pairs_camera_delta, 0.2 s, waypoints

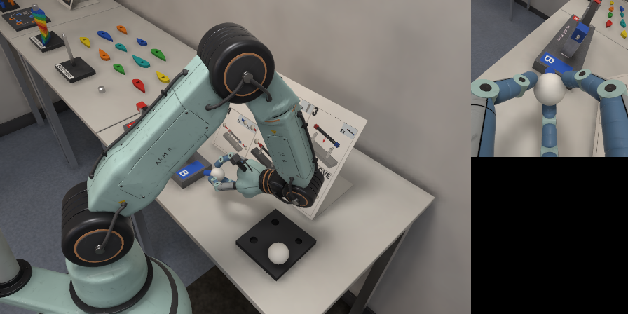R -44 46 976, -77 -7 63, 59 -45 67, 32, tips 0 -24 146, 21 12 146, -21 12 146. Base. Camera 820, 0 -72 -70

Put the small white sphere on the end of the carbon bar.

position x=-24 y=-15 z=+14 rotation rx=-0.2 ry=-3.7 rz=+17.8 grip=-14 thumb thumb_x=+0 thumb_y=+12 thumb_z=-5 index index_x=-16 index_y=-9 index_z=-7 middle middle_x=+16 middle_y=-9 middle_z=-8 | base forward=+0 left=+0 turn_left=+0.0
